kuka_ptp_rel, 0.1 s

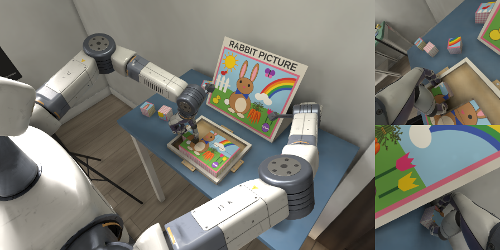R joints 88 21 -115 41 91 -25 1, 831 -233 890, 27 -19 -95, 89 42 17, 40, tips 15 20 124, 24 75 125, 7 76 125, -10 41 58, -21 40 53. L joints 100 17 -111 96 92 -93 168, 508 71 906, 2 -25 -97, 1 -97 25, 54, tips 15 -12 124, 24 -81 125, 7 -81 125, -10 -40 65, -21 -39 59. Torso joints 669. Base. Camera 127 -376 1588, 44 52 -73, 69 -72 -10

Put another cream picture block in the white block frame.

R: PTP_REL {A1 1.19, A2 0.67, A3 -0.98, A4 1.80, A5 -1.64, A6 -0.36, A7 2.94}
R: GRIP(25.7)
R: SET_ring({ring_x -0.1, ring_y 0.8, ring_z -1.4})
L: PTP_REL {A1 -0.16, A2 -0.72, A3 0.21, A4 -0.40, A5 0.07, A6 0.07, A7 0.38}
L: GRIP(53.5)
